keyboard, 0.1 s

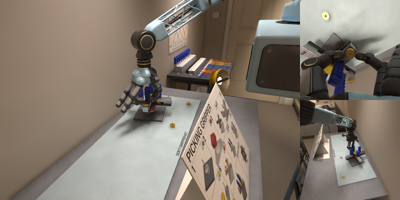R -34 381 776, -1 100 0, -87 -1 -49, 25, tips 0 -25 158, 30 122 159, 0 23 160, -30 122 159. Camera 505, -2 43 90, 100 4 0

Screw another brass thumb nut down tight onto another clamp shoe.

> x8 middle 0 -2 0
